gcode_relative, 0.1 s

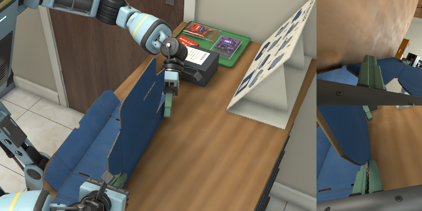R 605 -148 61, 0 93 -37, 100 -1 -1, 3. L 627 142 39, 19 -80 -57, 13 -55 82, 0. Base. Camera 933 -725 923, -27 68 -68, 93 36 0

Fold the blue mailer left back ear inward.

T1 G91 G1 X0.0 Y0.0 Z0.0 A0.0 B0.0 C0.0 S0.4
T2 G91 G1 X-13.8 Y-1.1 Z-0.1 A-1.1 B-0.4 C2.8 S0.0
